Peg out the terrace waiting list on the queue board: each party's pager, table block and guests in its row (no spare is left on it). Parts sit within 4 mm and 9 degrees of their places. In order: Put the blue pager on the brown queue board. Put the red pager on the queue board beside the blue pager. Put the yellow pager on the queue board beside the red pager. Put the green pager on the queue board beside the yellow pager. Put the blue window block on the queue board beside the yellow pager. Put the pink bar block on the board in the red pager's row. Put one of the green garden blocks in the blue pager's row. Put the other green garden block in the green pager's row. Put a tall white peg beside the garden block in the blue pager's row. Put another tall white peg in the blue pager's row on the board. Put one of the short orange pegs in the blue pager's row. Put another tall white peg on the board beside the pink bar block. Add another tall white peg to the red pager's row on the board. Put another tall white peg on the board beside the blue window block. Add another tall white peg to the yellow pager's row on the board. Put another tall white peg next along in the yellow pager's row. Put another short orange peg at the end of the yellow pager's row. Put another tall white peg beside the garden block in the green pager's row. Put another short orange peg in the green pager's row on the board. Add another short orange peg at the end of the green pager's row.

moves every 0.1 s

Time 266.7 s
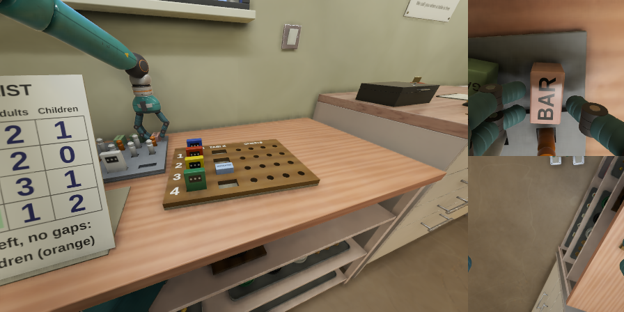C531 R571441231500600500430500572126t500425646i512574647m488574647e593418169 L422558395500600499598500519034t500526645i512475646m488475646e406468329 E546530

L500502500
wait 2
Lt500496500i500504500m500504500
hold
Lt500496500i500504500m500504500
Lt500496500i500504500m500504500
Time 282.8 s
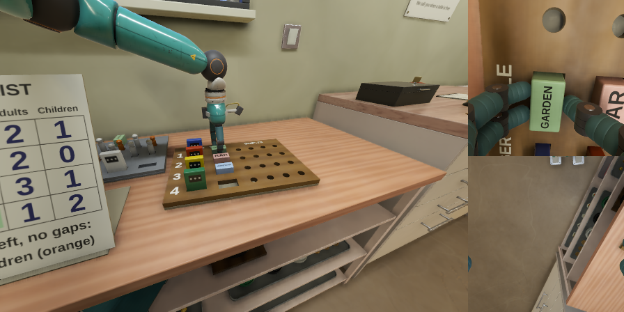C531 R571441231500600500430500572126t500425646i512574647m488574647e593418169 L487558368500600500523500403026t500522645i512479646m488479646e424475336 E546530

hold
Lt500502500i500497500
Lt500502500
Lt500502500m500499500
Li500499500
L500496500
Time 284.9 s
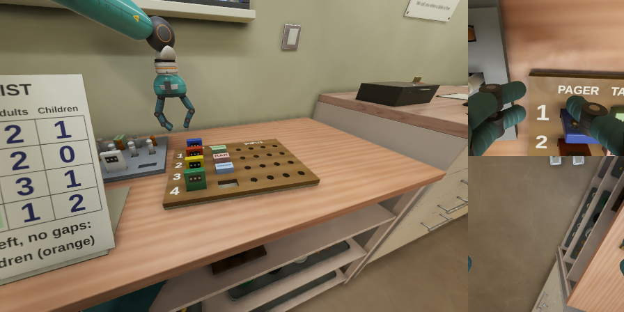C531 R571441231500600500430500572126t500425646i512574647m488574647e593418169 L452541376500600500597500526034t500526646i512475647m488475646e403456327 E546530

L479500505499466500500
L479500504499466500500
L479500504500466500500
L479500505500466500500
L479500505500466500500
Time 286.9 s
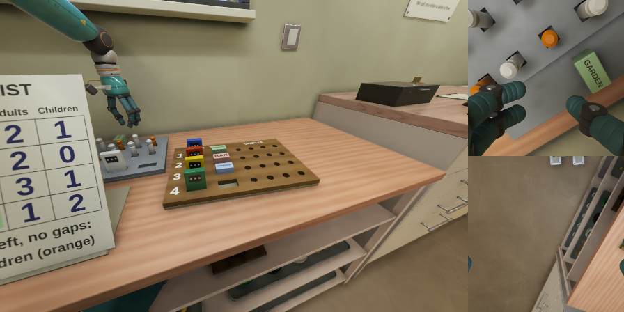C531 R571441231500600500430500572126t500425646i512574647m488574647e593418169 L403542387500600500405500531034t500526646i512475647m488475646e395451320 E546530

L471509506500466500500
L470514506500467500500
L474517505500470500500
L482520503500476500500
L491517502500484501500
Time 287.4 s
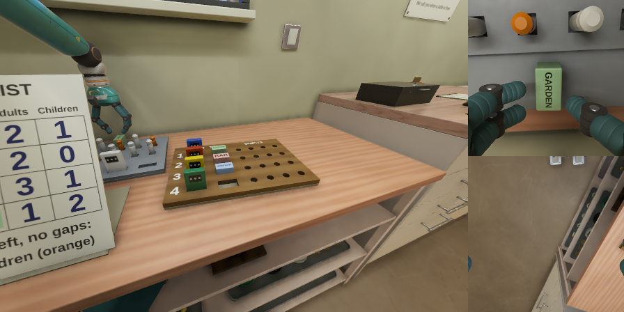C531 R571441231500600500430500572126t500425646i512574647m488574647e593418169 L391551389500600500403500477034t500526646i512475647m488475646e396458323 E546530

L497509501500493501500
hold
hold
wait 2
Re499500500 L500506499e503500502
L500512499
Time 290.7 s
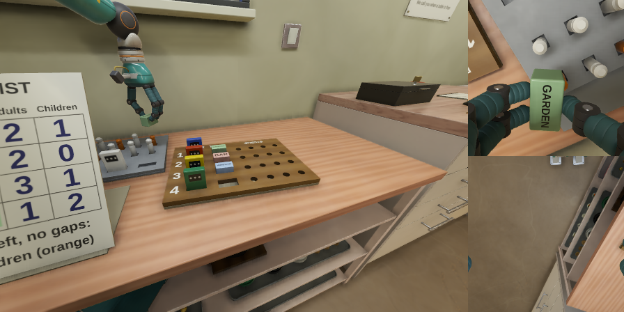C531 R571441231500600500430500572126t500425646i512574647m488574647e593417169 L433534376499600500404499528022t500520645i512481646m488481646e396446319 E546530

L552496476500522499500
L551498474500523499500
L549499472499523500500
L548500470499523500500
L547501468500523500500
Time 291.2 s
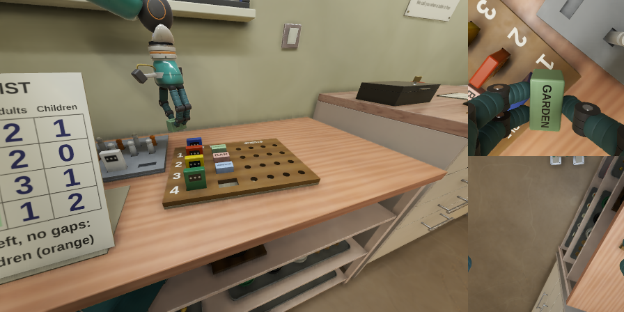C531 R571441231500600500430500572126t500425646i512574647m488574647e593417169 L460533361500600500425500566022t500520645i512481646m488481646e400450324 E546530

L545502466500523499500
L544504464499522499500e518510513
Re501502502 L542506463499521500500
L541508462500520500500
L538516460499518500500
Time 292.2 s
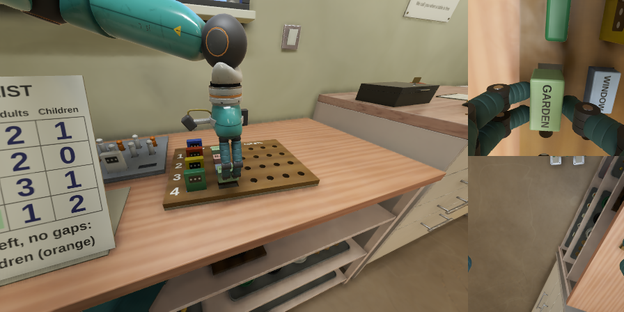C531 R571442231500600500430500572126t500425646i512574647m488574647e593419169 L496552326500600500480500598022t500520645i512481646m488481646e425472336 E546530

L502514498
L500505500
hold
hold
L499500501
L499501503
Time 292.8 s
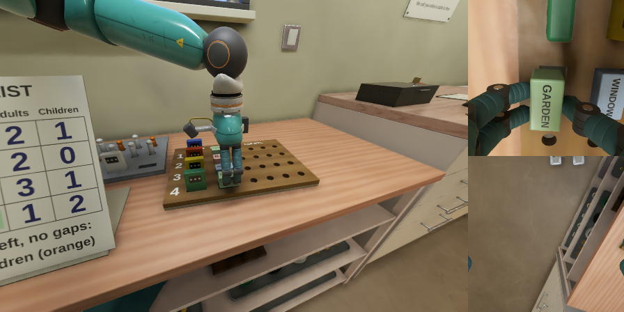C531 R571442231500600500430500572126t500425646i512574647m488574647e593419169 L496554326500600500481500598022t500520645i512481646m488481646e426475336 E546530

L498501505500499500500
L498502504
L499504502
L500505501
L500505500
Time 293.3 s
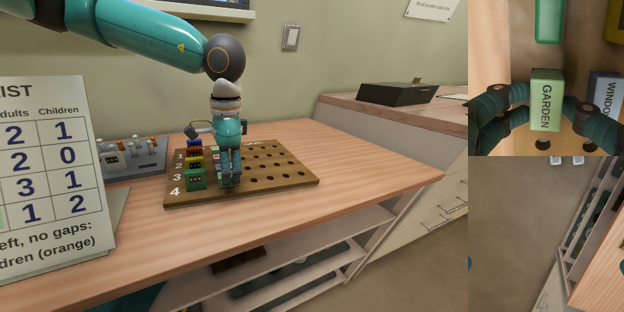C531 R571442231500600500430500572126t500425646i512574647m488574647e593419169 L495556327500600500480500598022t500520645i512481646m488481646e425475336 E546530

L500505500
L500505500
L500505500
L500505500
L500504500
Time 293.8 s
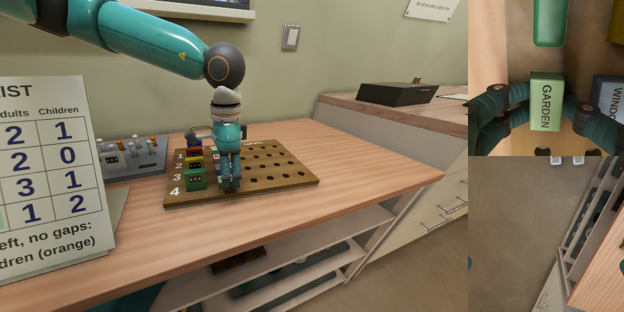C531 R571442231500600500430500572126t500425646i512574647m488574647e593419169 L495559327500600500480500598022t500520645i512481646m488481646e426477336 E546530

hold
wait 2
Lt500495499i500504499m500504499
Lt500499500i500501500m500501500
Lt500501500i500498500m500498500
Lt500502500i500497500m500497500
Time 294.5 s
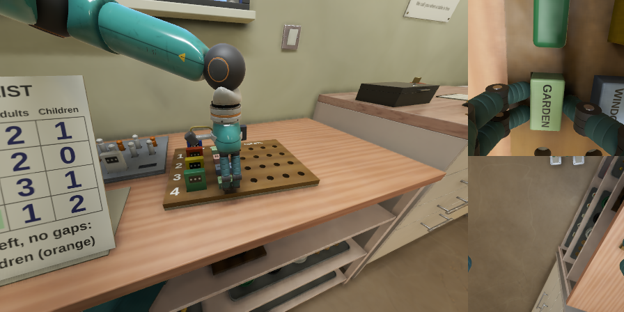C531 R571442231500600500430500572126t500425646i512574647m488574647e593419169 L495559327500600500480500598025t500522646i512479647m488479647e426477336 E546530

Lt500504500i500496500m500496500
Lm500496500
Li500497500
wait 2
Lt500501500
L500495500
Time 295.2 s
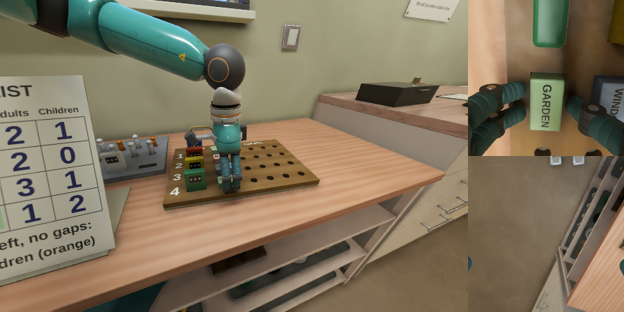C531 R571442231500600500430500572126t500425646i512574647m488574647e593419169 L495559327500600500480500598033t500526646i512475647m488475647e426477336 E546530

L500487500
L495476503e492481500
L484467508
L472466513500501500500
L462473518500502500500
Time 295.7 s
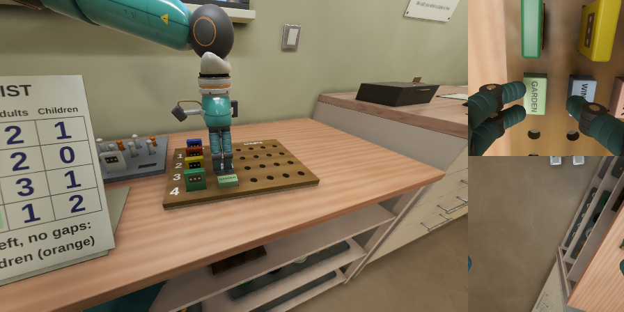C531 R571441231500600500430500572126t500425646i512574647m488574647e593419169 L489545330500600500481500598034t500526646i512475647m488475647e418466335 E546531

L456482521500503500500
L454488522500503500500
L454491523500503500500
L453494523500503500500
L452497523500503501500
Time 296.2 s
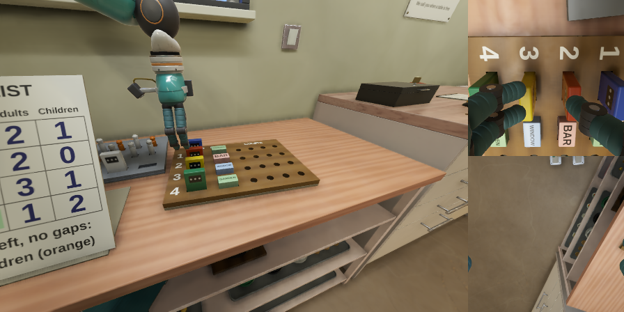C531 R571442231500600500430500572126t500425646i512574647m488574647e593419169 L467539341501600500485500599034t500526646i512475647m488475647e399450323 E546530

L452498523500503501500
L452499523500503500500
L451500523500503500500
L452501523500504500500
L452502523
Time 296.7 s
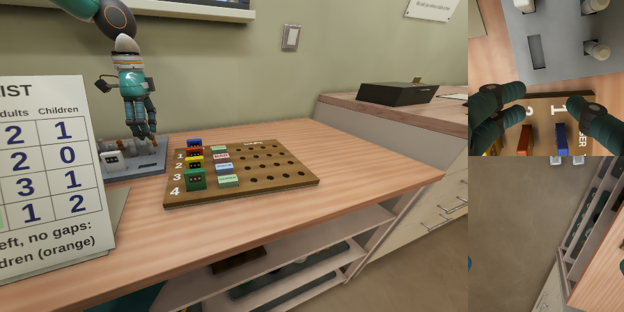C531 R571441231500600500430500572126t500425646i512574647m488574647e593419169 L438538354501600500492501600034t500526646i512475647m488475647e392440313 E546530

L453505522501503501500
L455510521501503501500
L464514517
L478517510500501500500
L491514504
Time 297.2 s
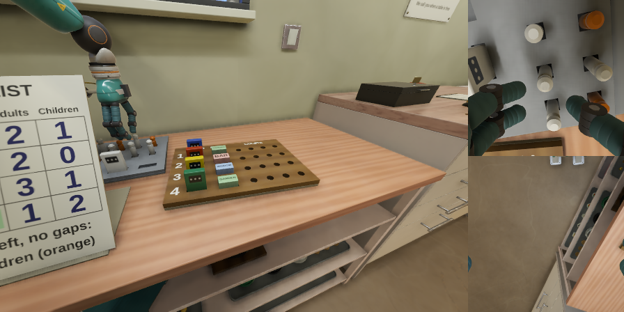C531 R571441231500600500430500572126t500425646i512574647m488574647e593419169 L418544364501600500495500600034t500526646i512475647m488475647e391440312 E546530

L497507501
hold
hold
hold
L501507500t500494500i500505500m500505500
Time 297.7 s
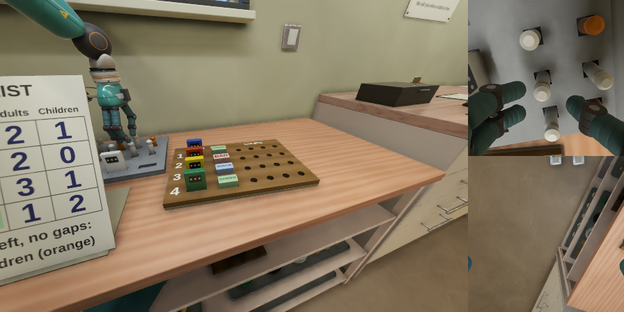C531 R571441231500600500430500572126t500425646i512574647m488574647e593419169 L417546364500600500495500600034t500526646i512475647m488475647e391440313 E546530

L501515500
L500521500i500505500m500505500
L500522500t500497499
L500518499t500494498i500505499m500505499
L500511499t500499500i500501500m500501500
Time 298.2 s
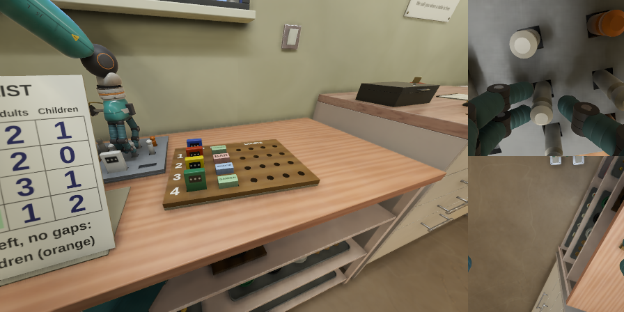C531 R571441231500600500430500572126t500425646i512574647m488574647e593419169 L417556364500600500496500600019t500518645i512482646m488482646e393446317 E546530

hold
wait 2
Lt500501500
Lt500496500i500504500m500504500
Lt500495500i500505500m500505500
Li500505500m500505500
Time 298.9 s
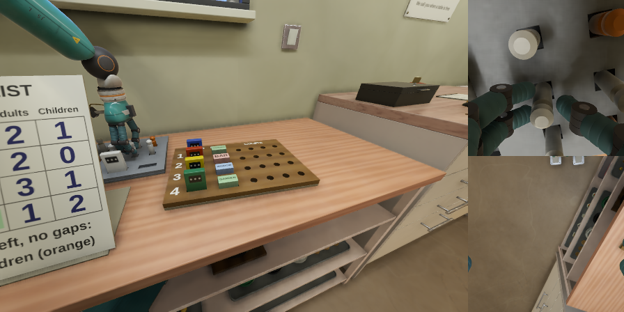C531 R571441231500600500430500572126t500425646i512574647m488574647e593419169 L417556364500600500496500600015t500516645i512484647m488484647e393446317 E546530

Lt500495500i500505500m500505500
Lt500498500i500501500m500501500
Lt500494497i500504498m500504498
Lt500491496i500507497m500507497
Lt500489495i500508496m500509496
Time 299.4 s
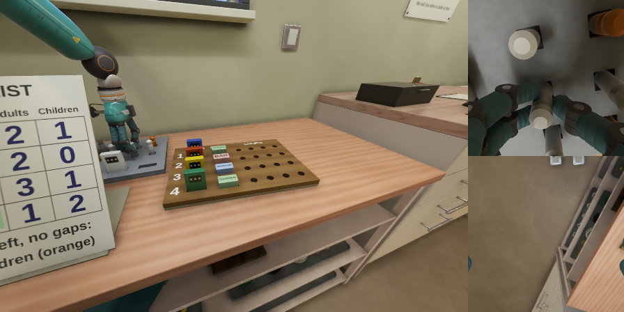C531 R571441231500600500430500572126t500425646i512574647m488574647e593419169 L417556364500600500496500600009t500513645i512487646m488487646e393446317 E546530

L500499500i500508497
L500490500
L502479501
L512468502500501500500
L524462502
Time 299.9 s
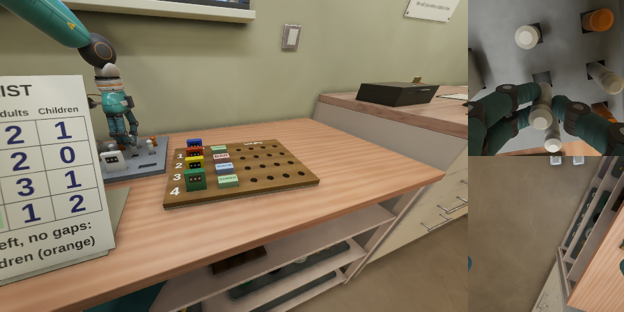C531 R571441231500600500430500572126t500425646i512574647m488574647e593419169 L419548365500600500496500600007t500512645i512488646m488488646e392442315 E546530

L537467503
L547477505500501500500
L554487506499502500500
L555493506499502500500
L555497505500502500500e521521523
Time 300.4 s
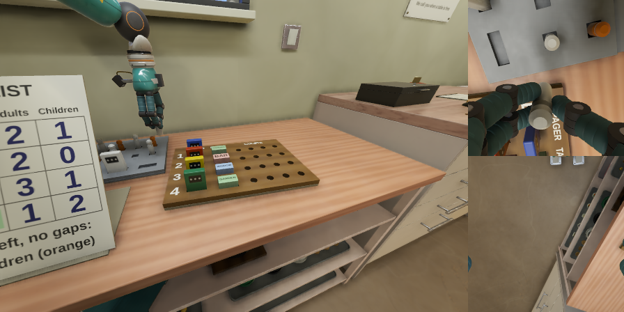C531 R571442231500600500430500572126t500425646i512574647m488574647e593419169 L441537367500600500498500600007t500512645i512488646m488488646e396447320 E546530

Re499499500 L555499505500502500500e526522524
L556499505
L555502505500502500500
L556501506
L555501505501502499500
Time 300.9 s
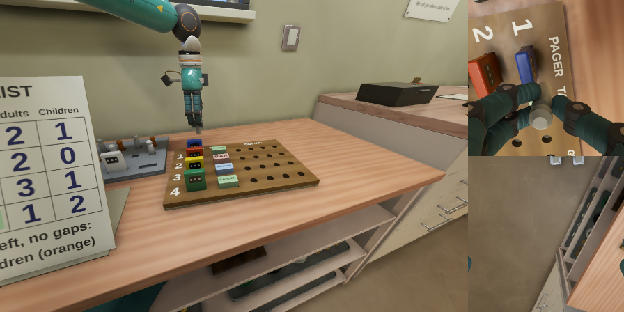C531 R571442231500600500430500572126t500425646i512574647m488574647e593419169 L474537370500600500502500600007t500512645i512488646m488488646e413460332 E546530

L554505504500502499500
L553511504500502500500
L547521504
L539529504501501500500
L524529502
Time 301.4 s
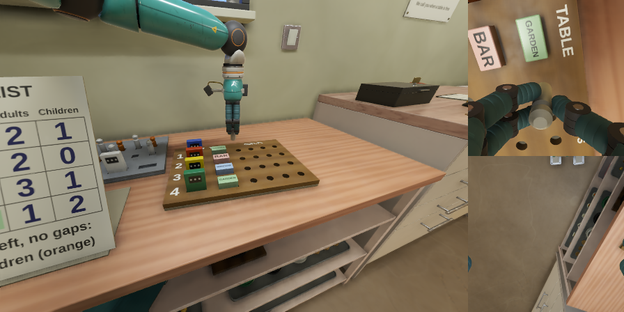C531 R571442231500600500430500572126t500425646i512574647m488574647e593419169 L499543372500600499505501600007t500512645i512488646m488488646e437472338 E546530

L510523501
L501513500
L500505500
hold
hold
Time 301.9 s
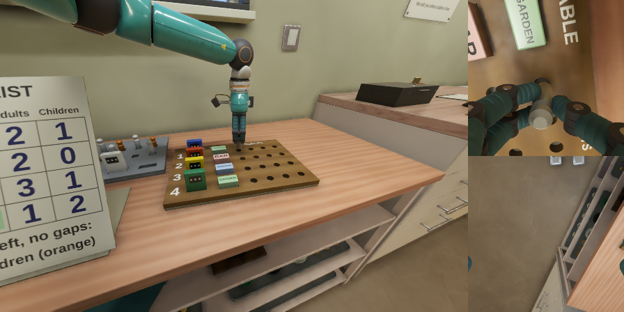C531 R571442231500600500430500572126t500425646i512574647m488574647e593419169 L504552373500600500505500600007t500512645i512488646m488488646e440476338 E546530

hold
L499501499
L499503499
L499504499
L500505499
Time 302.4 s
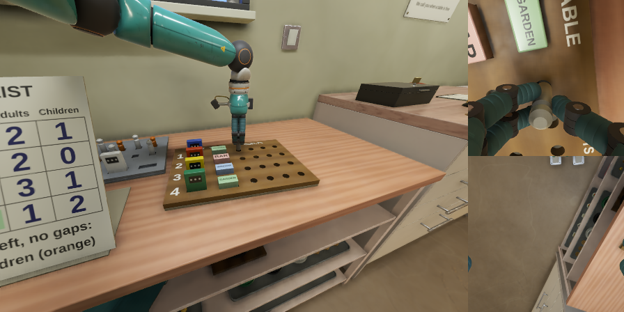C531 R571442231500600500430500572126t500425646i512574647m488574647e593419169 L503553372500600500505500600007t500512645i512488646m488488646e440476338 E546530

L500505500
L500505500
L500506500
L501506500
L501505500
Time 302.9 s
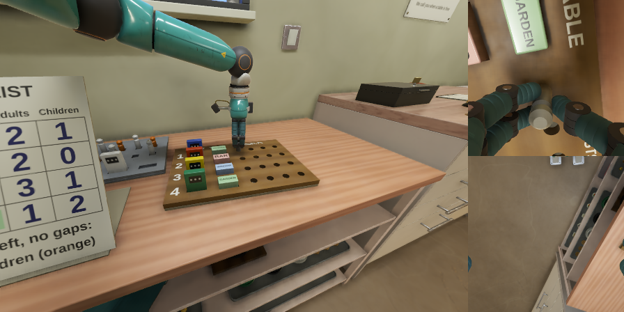C531 R571442231500600500430500572126t500425646i512574647m488574647e593419169 L503556372500600500505500600007t500512645i512488646m488488646e440478338 E546530

L500505500
hold
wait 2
Lt500493497i500506498m500506498
Lt500498499i500502499m500502499
Lt500501500i500499500m500499500
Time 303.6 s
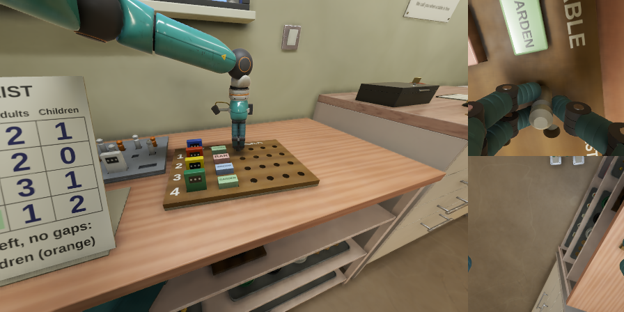C531 R571442231500600500430500572126t500425646i512574647m488574647e593419169 L503557372500600500505500600007t500512645i512488646m488488646e441479338 E546530

Lt500502500i500498500m500498500
Lt500503500i500496500m500497500
Lt500503500m500496500
Li500497500
Lt500503500
L500499500i500498500
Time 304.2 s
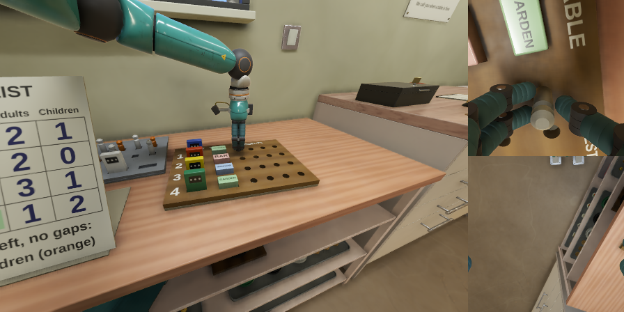C531 R571442231500600500430500572126t500425646i512574647m488574647e593419169 L503557372500600500505500600017t500517645i512483646m488483646e441479338 E546530

L500490500t500502501i500498501m500499501
L500479500t500502501
L497465500
L490458501500501500500
L472470503500502500500
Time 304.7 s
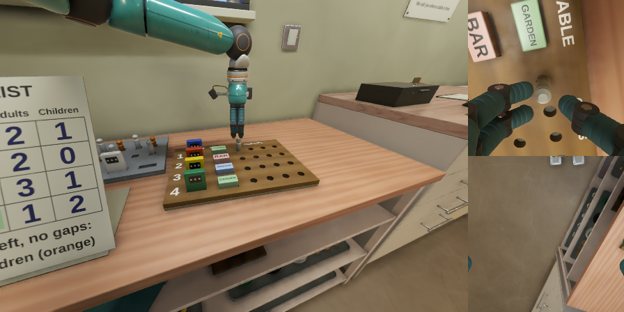C531 R571442231500600500430500572126t500425646i512574647m488574647e593419169 L501543372500600501506499600021t500520646i512481647m488482647e436472338 E546530

L455488503499502500500e462481495
L445499504499502500500
L444503505500503500500
L445504505500503500500
L445504504500503500500
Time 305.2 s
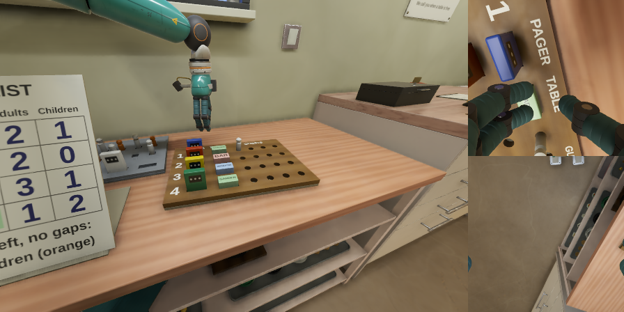C531 R571441231500600500430500572126t500425646i512574647m488574647e593419169 L474541374500600500510500599021t500520646i512481647m488482647e415463333 E546530

L445504504500504500500
L445504505500504500500
L445504505500503500500
L444504504500503500500
L444505504500503501500
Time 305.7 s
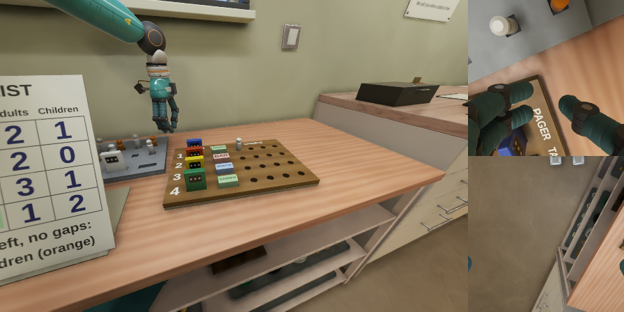C531 R571441231500600500430500572126t500425646i512574647m488574647e593419169 L444543377501600500517500599021t500520646i512481647m488482647e400454325 E546530

L444505504500503501500
L446504504500503500500
L449504504500502500500
L460503504
L472502503500501501500
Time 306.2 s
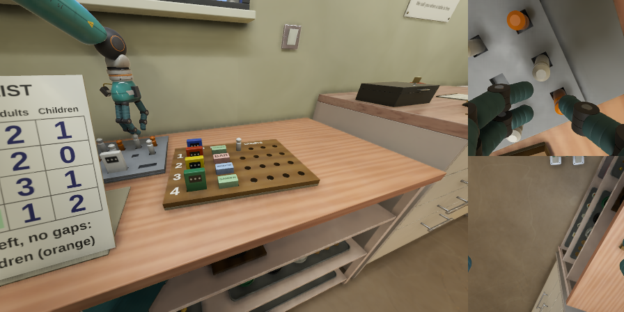C531 R571441231500600500430500572126t500425646i512574647m488574647e594419169 L416545379500600500521500598021t500520646i512481647m488482647e394449319 E546530

L486501501
hold
L500500500500500500500
hold
L500502500
L501508500
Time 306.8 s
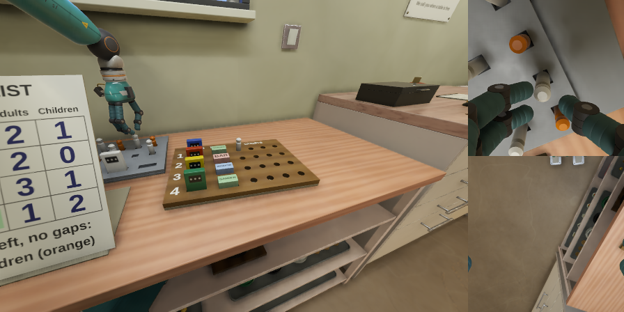C531 R571441231500600500430500572126t500425646i512574647m488574647e593419169 L413546379500600500522500598021t500520646i512481647m488482647e394449319 E546530

L501515500
L501520500
L500522500
L500518500
L500510499
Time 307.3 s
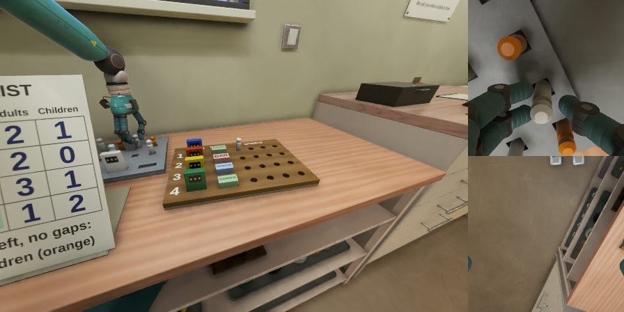C531 R571441231500600500430500572126t500425646i512574647m488574647e593419169 L413555379500600500522500598021t500520646i512481647m488482647e395454322 E546530

L500504500
hold
hold
hold
Lt500494500i500505500m500505500
hold
